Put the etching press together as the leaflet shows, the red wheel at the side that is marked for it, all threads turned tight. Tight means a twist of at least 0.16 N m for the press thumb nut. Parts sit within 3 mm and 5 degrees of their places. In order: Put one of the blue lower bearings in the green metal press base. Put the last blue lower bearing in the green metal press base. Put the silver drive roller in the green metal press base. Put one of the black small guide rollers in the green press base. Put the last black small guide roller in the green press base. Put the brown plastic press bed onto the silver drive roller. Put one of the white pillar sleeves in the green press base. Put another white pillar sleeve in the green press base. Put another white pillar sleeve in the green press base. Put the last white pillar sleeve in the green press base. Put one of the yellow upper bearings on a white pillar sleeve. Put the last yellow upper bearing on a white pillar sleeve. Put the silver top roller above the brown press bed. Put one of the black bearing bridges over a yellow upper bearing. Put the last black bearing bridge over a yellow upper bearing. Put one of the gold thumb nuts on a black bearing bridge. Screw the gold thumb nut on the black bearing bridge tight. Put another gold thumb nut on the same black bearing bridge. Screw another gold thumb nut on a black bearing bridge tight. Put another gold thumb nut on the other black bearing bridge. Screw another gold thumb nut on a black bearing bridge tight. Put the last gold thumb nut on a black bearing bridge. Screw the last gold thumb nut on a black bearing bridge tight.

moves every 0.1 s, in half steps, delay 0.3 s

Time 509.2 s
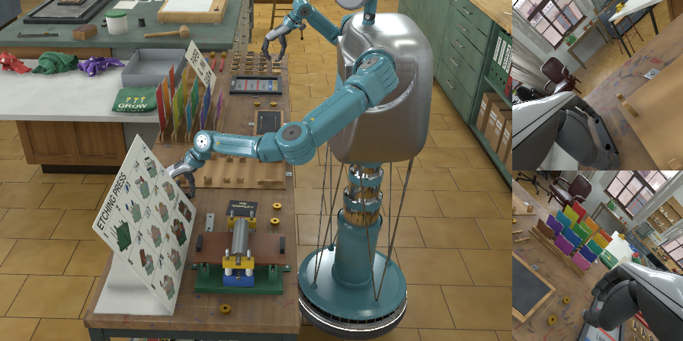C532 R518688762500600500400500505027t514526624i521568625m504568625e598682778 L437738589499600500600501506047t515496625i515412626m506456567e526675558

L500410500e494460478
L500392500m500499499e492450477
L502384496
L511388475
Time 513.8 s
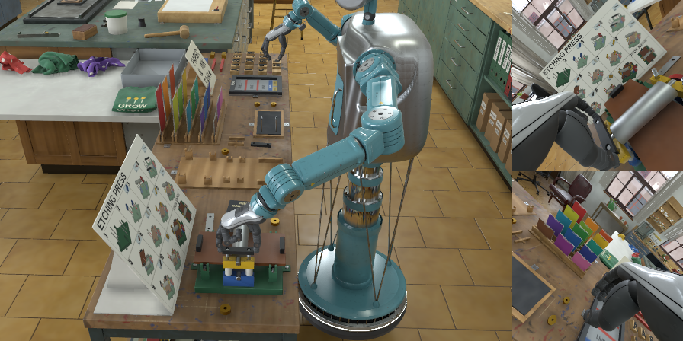C532 R518688762500600500400500505027t514526624i521568625m504568625e598682778 L487708488499600499600501495048t515496625i515412626m506455563e572645519

hold
L500500500
hold
hold
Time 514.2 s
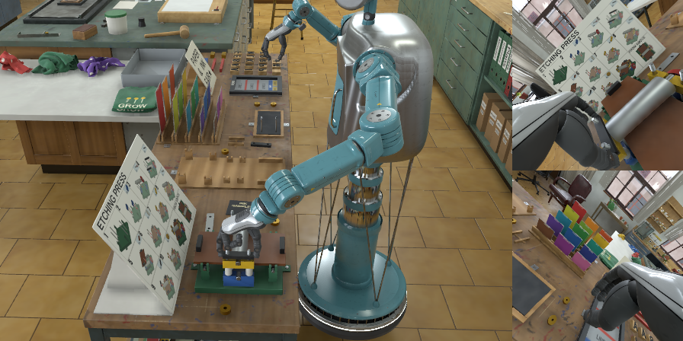C532 R518688762500600500400500505027t514526624i521568625m504568625e598682778 L487711488499600499600501495048t515496625i515411626m506455563e572646519

L500504500
L500506500t501478499i502522499
L500506500t500493500i501508500
L500504500t500501500i500499500
Lt500501500
Lt500501500i499498500
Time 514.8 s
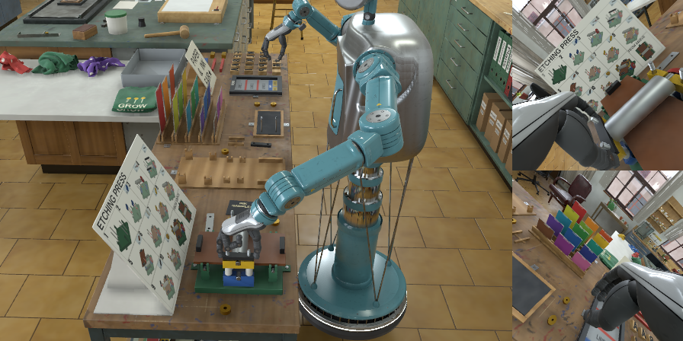C532 R518688762500600500400500505027t514526624i521568625m504568625e598682778 L487712488499600499600501495048t515497625i515411626m506455563e571646519

L500500500t500502500i500498500
Lt500505500i500495500m500500502
Li500495500m500501506
Li500496500
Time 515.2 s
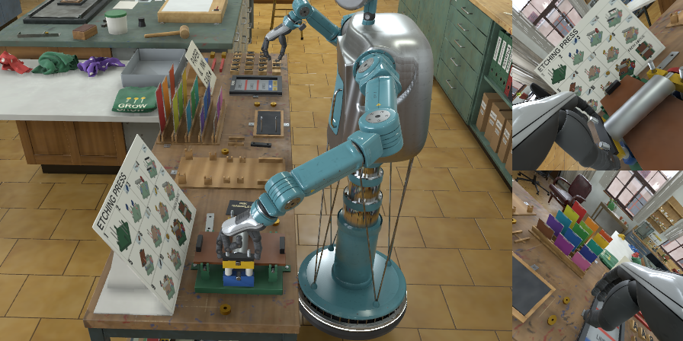C532 R518688762500600500400500505027t514526624i521568625m504568625e598682778 L487713488499600499600501495052t515499624i514409626m506455563e571646519

Lm500500506
Lt501501500m500500506
hold
Lm500500503
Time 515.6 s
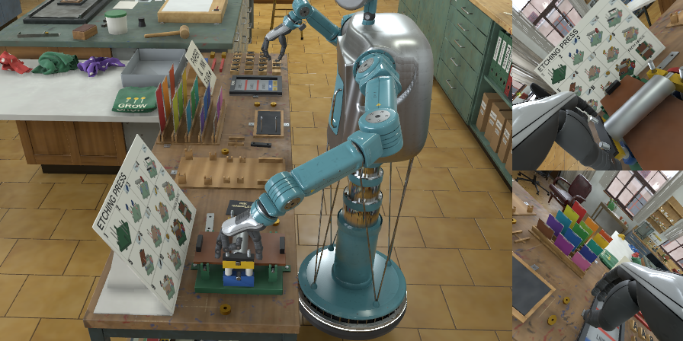C532 R518688762500600500400500505027t514526624i521568625m504568625e598682778 L487713488499600499600501495059t515503624i514403626m506456568e571646519

hold
hold
L500480500
L500458504
L500438521
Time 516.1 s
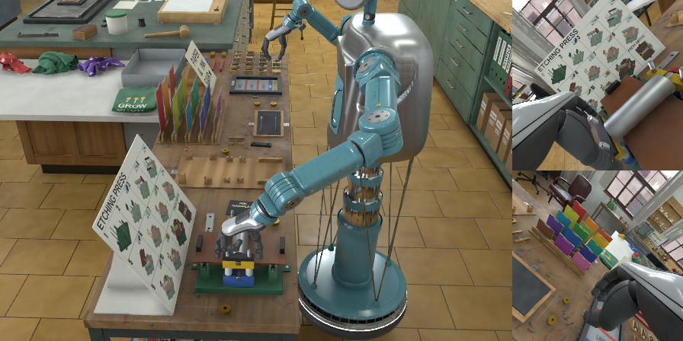C532 R518688762500600500400500505027t514526624i521568625m504568625e598682778 L487713488499600499600501495060t515504624i515403626m506456574e571646519

L501432546503500501500t500501500i501499500
L500456581506502499500
L497490609506502499500
L496514624509502500500
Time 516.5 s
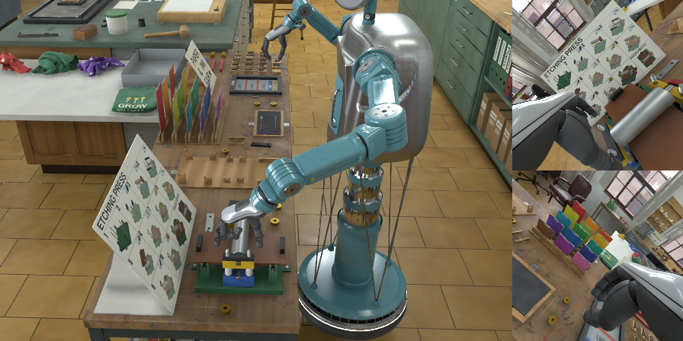C532 R518688762500600500400500505027t514526624i521568625m504568625e598682778 L487703491499600499600501495060t515504624i515403626m506456574e574643519

L497522626509502500500
L497522626509502500500
L497522626509502500500
L497522626509502500500
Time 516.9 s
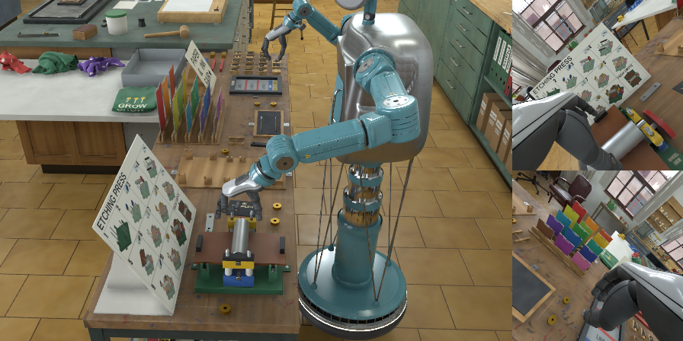C532 R518688762500600500400500505027t514526624i521568625m504568625e598682778 L487701514500600504600501494061t515505624i515402626m506456574e580637518

L497522626509502500500
L498522623509502500500
L501522624509502500500
L501522624509502500500
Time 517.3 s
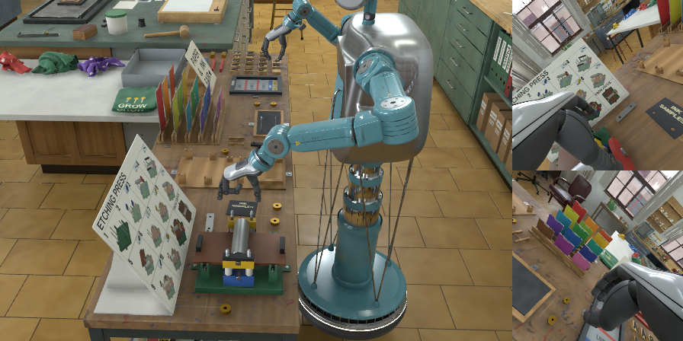C532 R518688762500600500400500505027t514526624i521568625m504568625e598682778 L487706541500600509600501492061t515505624i515402626m506456574e579638518

L504522624506502499500
L507522622506502499500
L510522623509502500500e446556522
L514522623509502500500e443562530
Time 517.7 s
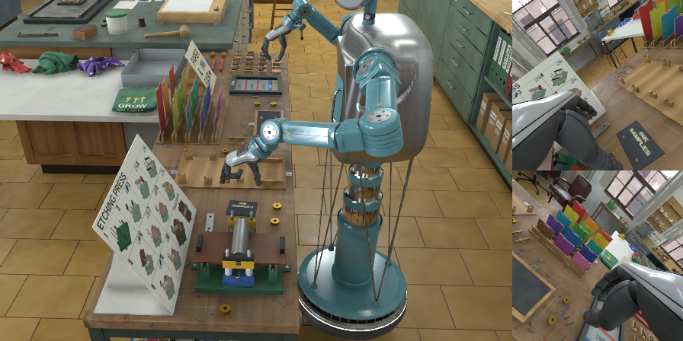C532 R518688762500600500400500505027t514526624i521568625m504568625e598682778 L487711568501599514600500491061t515505624i515402626m506456574e572646519

L516522622507502501500e442570540
L520524622506502499500
L522522621508502498500
L523522622508502498500
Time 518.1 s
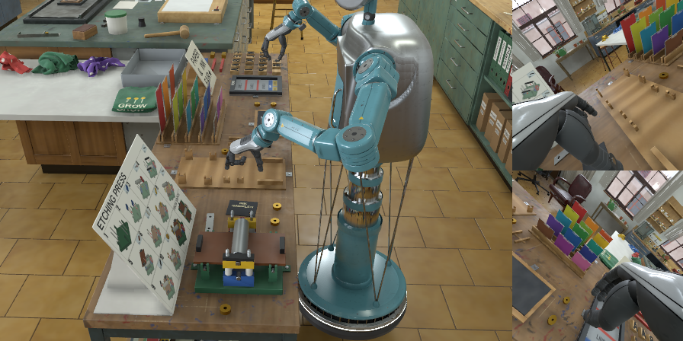C532 R518688762500600500400500505027t514526624i521568625m504568625e598682778 L489715595501598520599501489061t515505624i515402626m506456574e560659524

L523522622507502501500
L523522622507502501500
L522522621506502499500e457560591
L525522621508504498500e462554595
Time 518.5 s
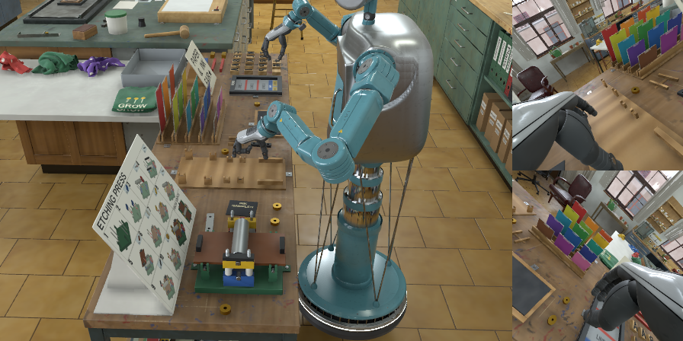C532 R518688762500600500400500505027t514526624i521568625m504568625e598682778 L494720621503597525599500488061t515505624i515402626m506456574e548676536

L524522620509504500500e473550598
L522520612507502501500e481544596
L519516599504502500500e487532588
L515514576504502500500e494522567
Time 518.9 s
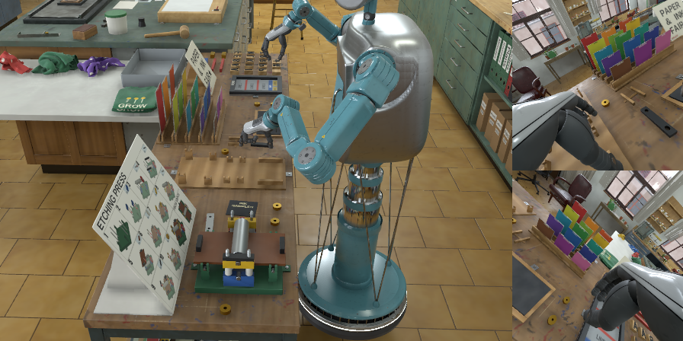C532 R518688762500600500400500505027t514526624i521568625m504568625e598682778 L499725647504595530599500486061t515505624i515402626m506456574e539690556

L511510551e498514545
L506506527
L500502509502500499500
hold
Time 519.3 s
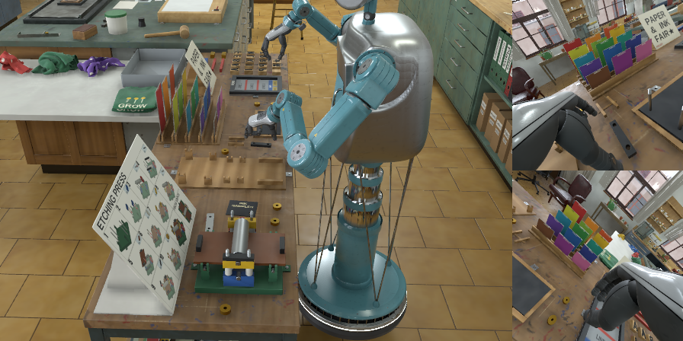C532 R518688762500600500400500505027t514526624i521568625m504568625e598682778 L503728666505594533599500485061t515505624i515402626m506456574e536697574

hold
hold
hold
hold
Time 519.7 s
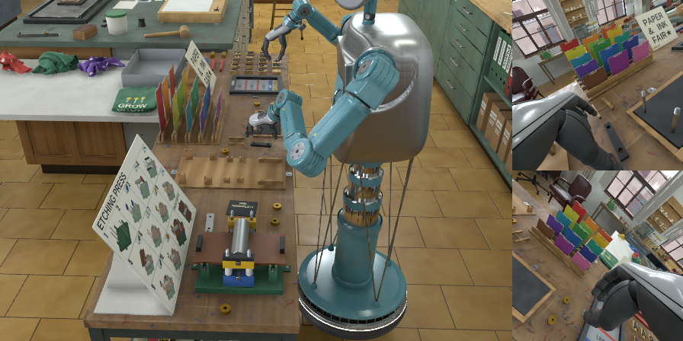C532 R518688762500600500400500505027t514526624i521568625m504568625e598682778 L503728669505594534599500485061t515505624i515402626m506456574e536698577

L501510506
L501522513
L503532517
L502536515t500497500i500502500
L500534509t500491500i500508500
L500530504t500495500i500504500
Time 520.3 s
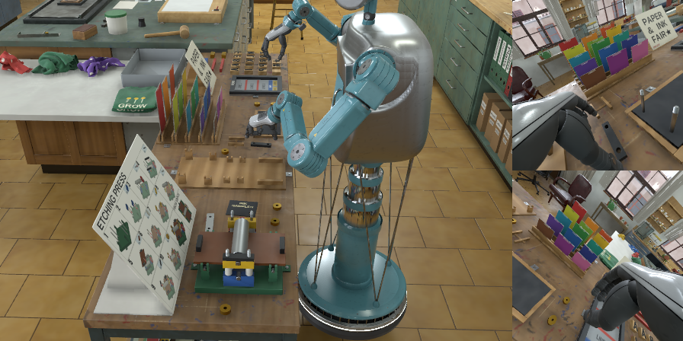C532 R518688762500600500400500505027t514526624i521568625m504568625e598682778 L503731670505594534599500485061t515505624i515402626m506456574e537700579

L501518502t500492501i500507501m500500499
L500506500t500499500i500501500m500500501
Lt500496500i500503500
Lt500494500i500504500m500500499
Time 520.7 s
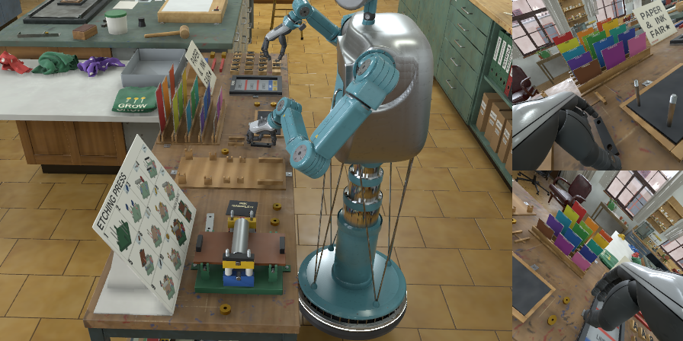C532 R518688762500600500400500505027t514526624i521568625m504568625e598682778 L503738672505594534599500485052t516499625i516408626m506456574e539701580

Lt500482500i500516500m500500497
Lt500471499i501527499
Lt501471498i502527498m500500497
Lt501469497i502529497m500500497
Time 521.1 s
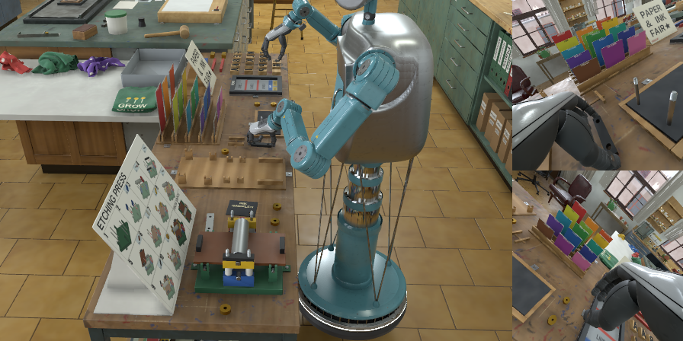C532 R518688762500600500400500505027t514526624i521568625m504568625e598682778 L503738672505594534599500485049t516497625i515410626m506456573e539702580

Lm500500497
Lm500500497
Lm500500497
hold
L500492500m500500497
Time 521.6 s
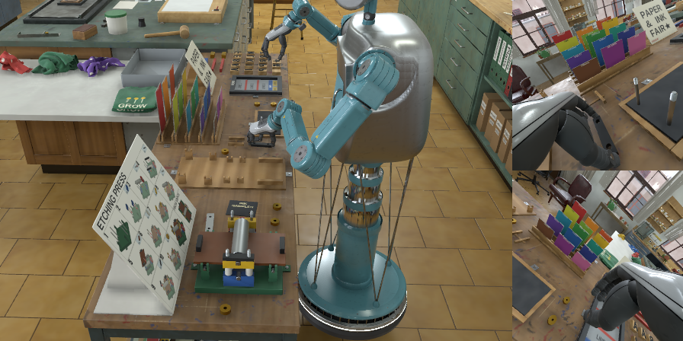C532 R518688762500600500400500505027t514526624i521568625m504568625e598682778 L503738672505594534599500485047t516496625i515411626m506456569e539702580

L500472500
L497444490e480482493
L491422473500498500500m500499498e472472479
L485422442e478468453
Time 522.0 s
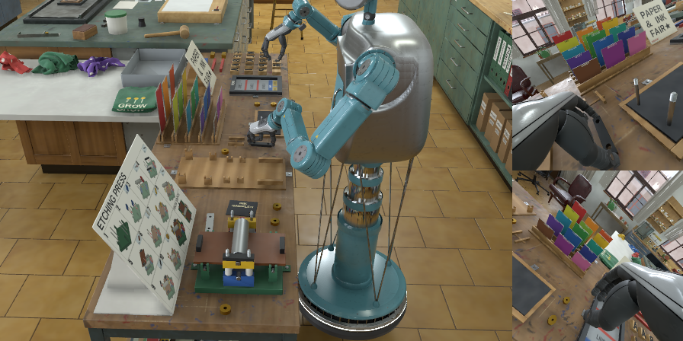C532 R518688762500600500400500505027t514526624i521568625m504568625e598682778 L504737672505594534599500485047t515496625i515411626m506456565e539702580

L479438411500498500500e494466421
L476454387500498500500e511460397
L472464378500498500500e524452388
L471470376500498500500e534446389
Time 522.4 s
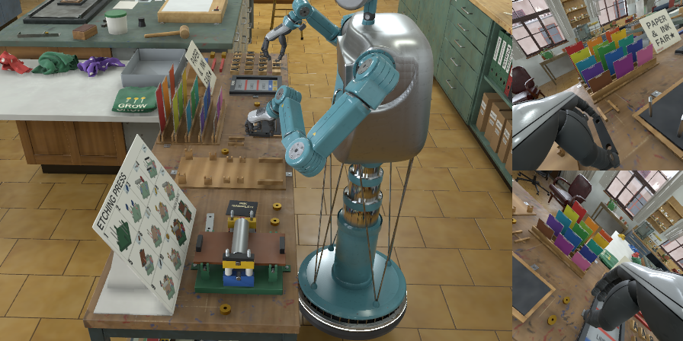C532 R518688762500600500400500504027t514526624i521568625m504568625e598682778 L501722663505594534599500486048t515496625i515411626m506455563e534697575

L472472378500496500500e541438394
L472472378
L474470377500498500500
L478470375499498498500
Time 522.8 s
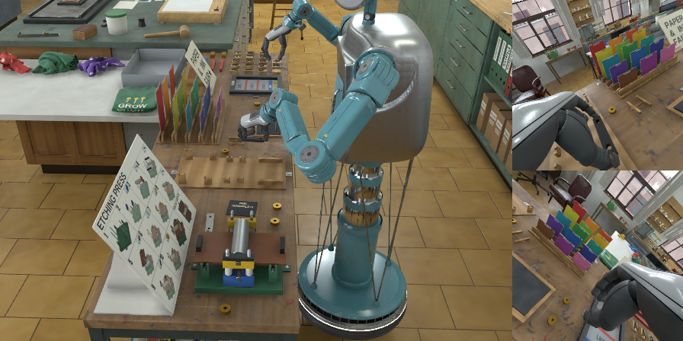C532 R518688762500600500400500504027t514526624i521568625m504568625e598682778 L495715637504594534599501488048t515496625i515411626m506455563e539687552

L480470376499496498500
L482470375
L486472374500498500500
L493470373500498500500
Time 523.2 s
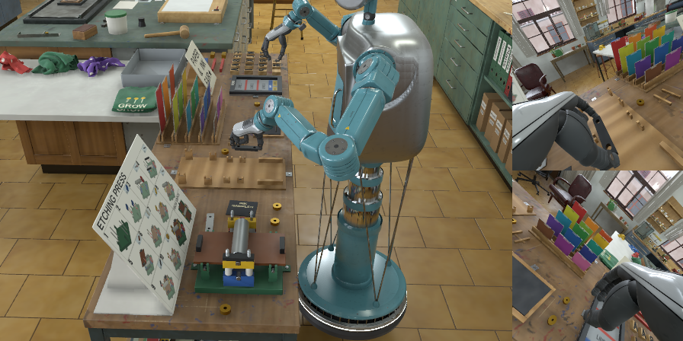C532 R518688762500600500400500504027t514526624i521568625m504568625e598682778 L490708611504594534599500490048t515496625i515411626m506455563e551671532

L495470374500496500500
L498470375500496500500
L503470374
L504470374500498500500
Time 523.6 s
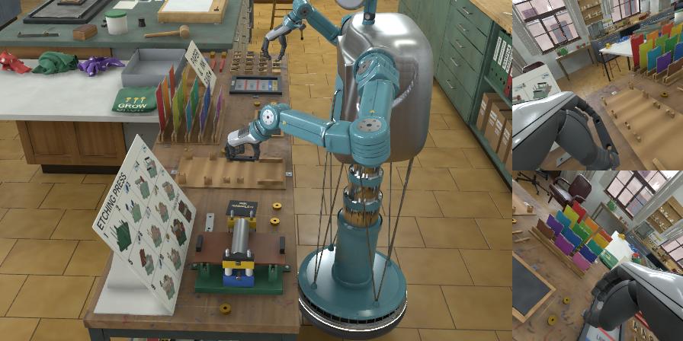C532 R518688762500600500400500504027t514526624i521568625m504568625e598682778 L488701581503594534600500492048t515496625i515411626m506455563e570648520

L504472374499496498500
L504472374e532478500
L505472375500498500500e519488501
L503494388e504500500
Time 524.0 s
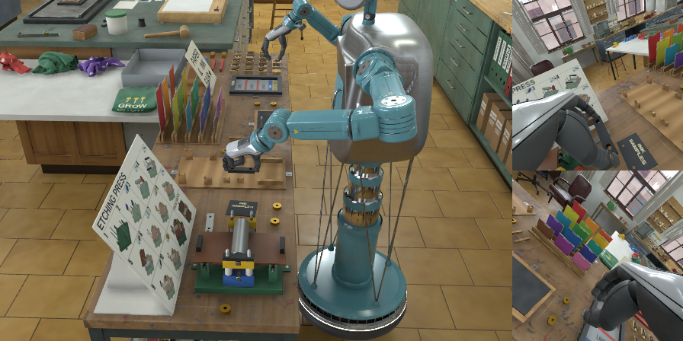C532 R518688762500600500400500505027t514526624i521568625m504568625e598682778 L488695557502594534600500494048t515496625i515411626m506455563e578637518

L503532408500498500500e495514498
L502554442
L501556474
L502542495497500499500
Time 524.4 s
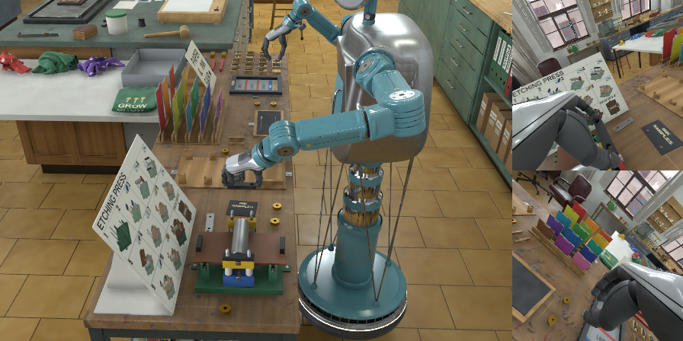C532 R518687762500600500400500505027t514526624i521568625m504568625e598682778 L489694530501594535600500496048t515496625i515411626m506455563e582635518

hold
L500504500
L500500500
hold
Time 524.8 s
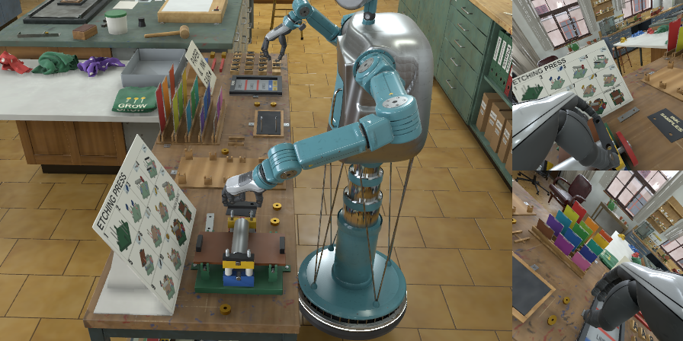C532 R518688762500600500400500505027t514526624i521568625m504568625e598682778 L489703526501594534600500496048t515496625i515411626m506455563e580637518

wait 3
L498506501503500501500
L497514499503502501500
L497516499
L500512500
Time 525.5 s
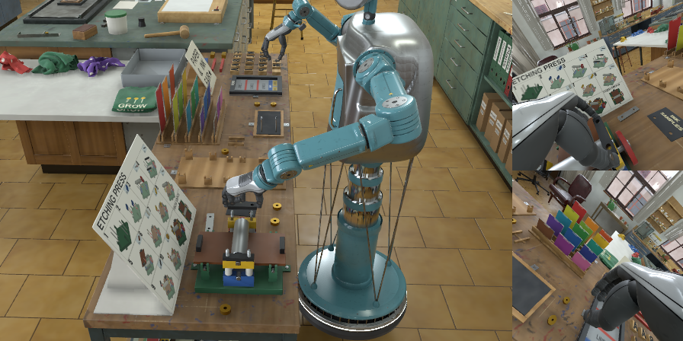C532 R518688762500600500400500505027t514526624i521568625m504568625e598682778 L489703526501594534600500496048t515496625i515411626m506455563e580637518

L500512500
L500512500
hold
hold
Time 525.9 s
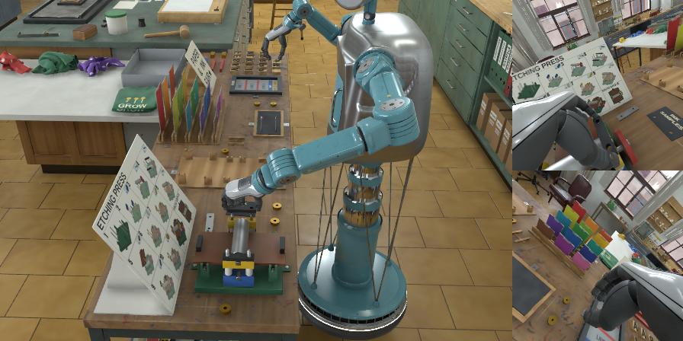C532 R518688762500600500400500505027t514526624i521568625m504568625e598682778 L489705526501594535600500496048t515496625i515411626m506455563e579639518

hold
L501510502
L501520502t500470497
L500522500
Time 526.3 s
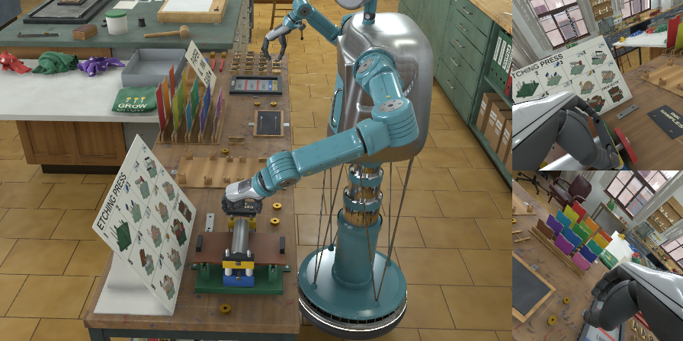C532 R518688762500600500400500505027t514526624i521568625m504568625e598682778 L489707526501594535600500496048t515496625i515411626m506455563e579639518

L500516500
L500510500
hold
hold
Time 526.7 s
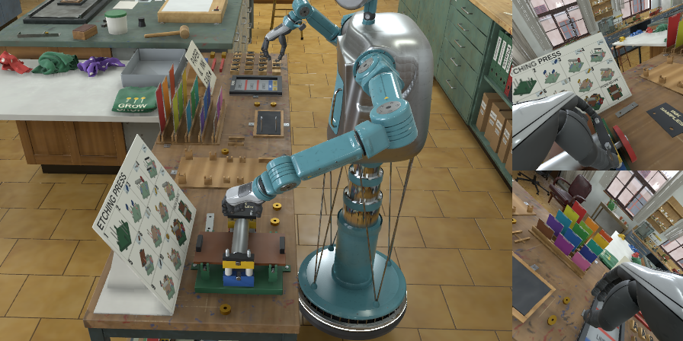C532 R518688762500600500400500505027t514526624i521568625m504568625e598682778 L489711527501594535600500496047t514496625i515411626m506455563e578640518

hold
L500504500t503470497
L500506500t502477499i502522499
L500506500t500492500i500507500
L500504500t500501500i500499500
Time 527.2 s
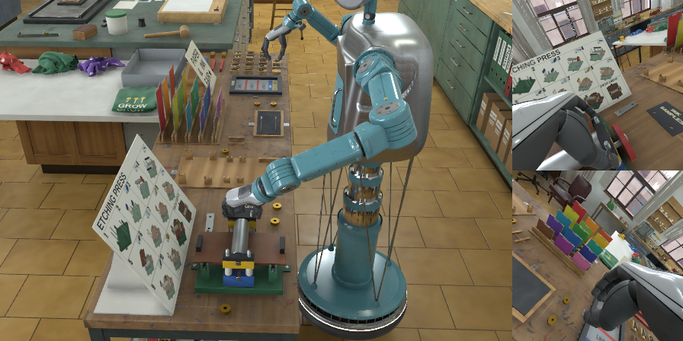C532 R518688762500600500400500505027t514526624i521568625m504568625e598682778 L489711527501594535600500496047t514496625i515411626m506455563e577641518

hold
Lt500502500i500499500
Lt500502500i500498500
Lt500505500i500495500m500500502
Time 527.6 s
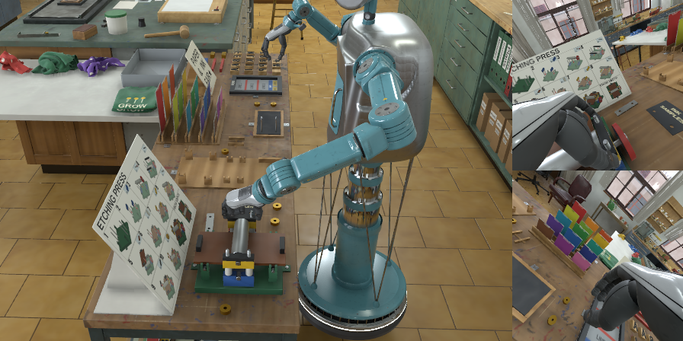C532 R518688762500600500400500505027t514526624i521568625m504568625e598682778 L489713527501594535600500496050t514497625i515409626m506455563e577641518

Li500495500m500501506
Lt501504500m500500506
Lm500500506
Li500499500m500500505
Lm500501504
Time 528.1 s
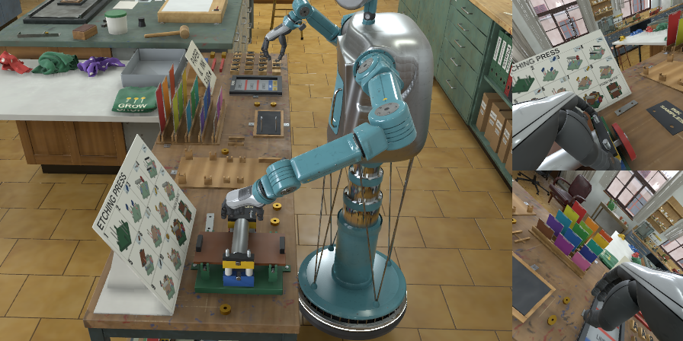C532 R518688762500600500400500505027t514526624i521568625m504568625e598682778 L489713527501594535600500496057t514502625i515404626m506456565e577641518

Lm500501503
hold
Lm500500501
L500498500
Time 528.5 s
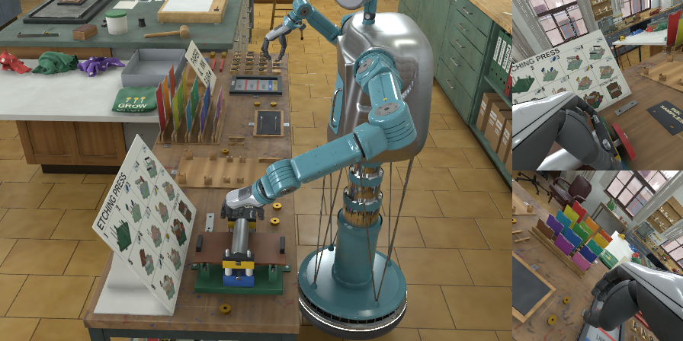C532 R518688762500600500400500505027t514526624i521568625m504568625e598682778 L489713527501594535600500496060t515504625i515402626m506456573e577641518

L500486500
L500472500
L503456501500502500500
L505446504497504499500
L504450507497506499500
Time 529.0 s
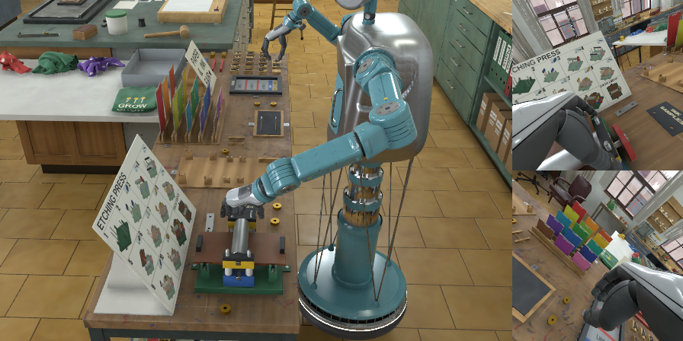C532 R518688762500600500400500505027t514526624i521568625m504568625e598682778 L489711527501594535600501496060t515504625i515402626m506457574e577641518

L503462505
L501480502500502500500
hold
hold
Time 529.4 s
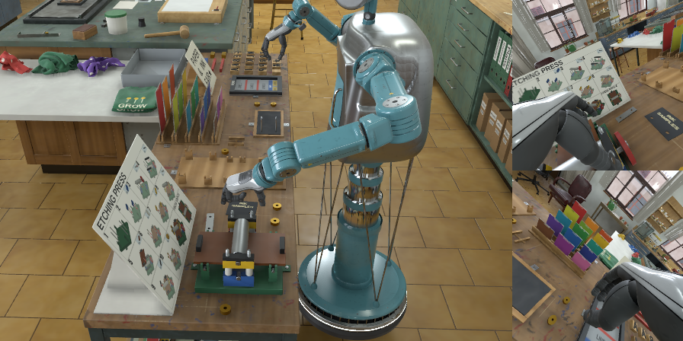C532 R518688762500600500400500505027t514526624i521568625m504568625e598682778 L490701528502594534600500493060t515504625i515402626m506457574e580637518

hold
hold
L500502500
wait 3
Lm500500501
Lt500502500i502498500m499499512
Lt500505499i506495499m499486534
Lt500507499i507493499m499463546
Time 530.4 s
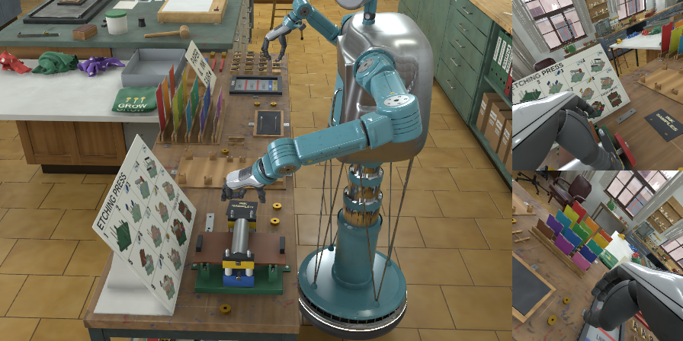C532 R518688762500600500400500505027t514526624i521568625m504568625e598682778 L490699528502594534600500492060t515504625i515402626m506457574e581636518

Li506494499m501443536
Lm501452515
Lm501472502
hold
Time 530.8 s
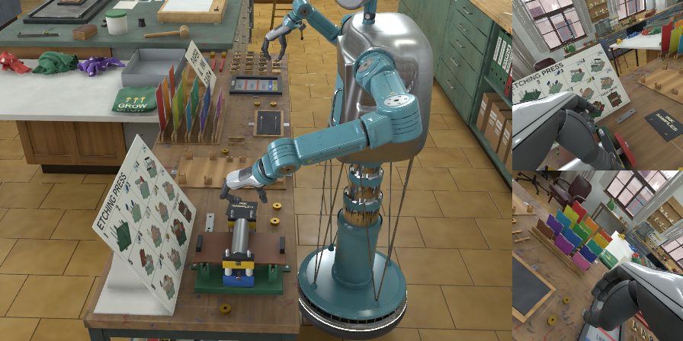C532 R518688762500600500400500505027t514526624i521568625m504568625e598682778 L490699528502594534600500492081t515510624i521396625m505433618e581636518

hold
L503502501500502500500t500497501i500501501
L509512511496510500500t500490502i500507501m500506500
L517526522489520501500t500485501i500512501m500511500
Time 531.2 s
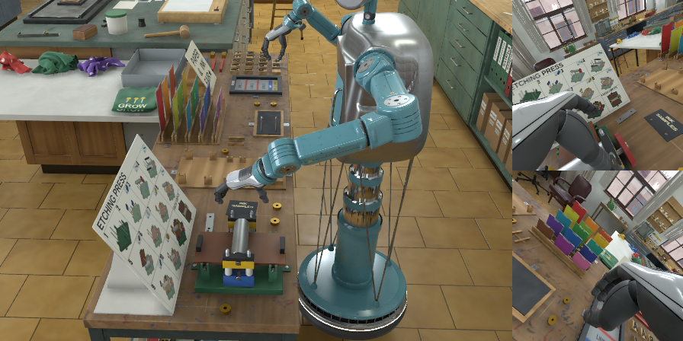C532 R518688762500600500400500505027t514526624i521568625m504568625e598682778 L490699528502594534600500492096t515512623i523395625m506394626e581636518

L530542541486534503500i501512500m500511500
L541556553481546506500t500491499i501510499m500511499
L548564560477554508500t500491500i500510500m500511500
L551570566476558511500t500487500i500512500m500512500
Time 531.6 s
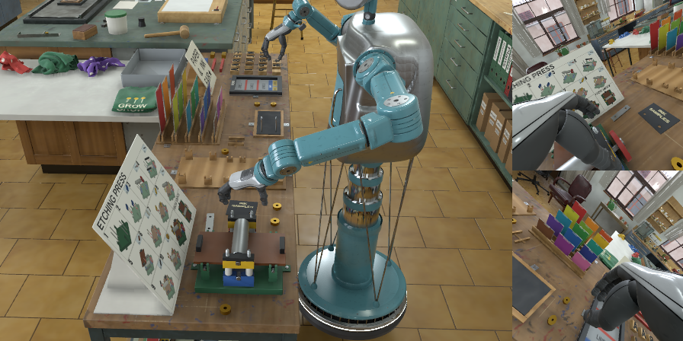C532 R518688762500600500400500505027t514526624i521568625m504568625e598682778 L492703531505596529598500482080t515499625i523406626m506402626e581636518

L550568564479556512500t500488500i500512500m500512500
L547562559482550513500t500491500i500506500m501512500
L537548546488540511500t500498500i500505500m501505500
L527534531493528508500t500498500m500504500
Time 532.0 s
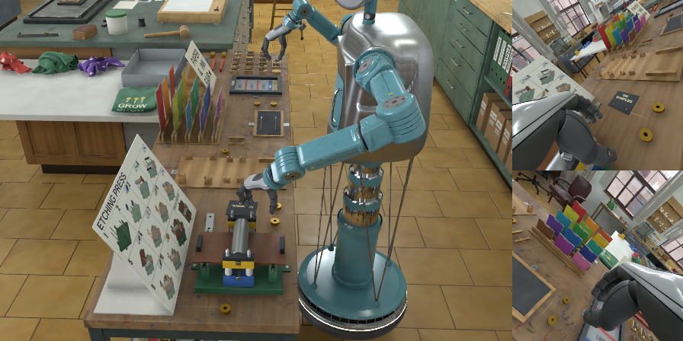C532 R518688762500600500400500505027t514526624i521568625m504568625e598682778 L503717543506599510583501445054t515487625i524420626m506417625e581637518

L513518515496514505500
Lt501489498i499506499m500507498
Lt500498500i500502500m500501500
Lt500501500i500499500
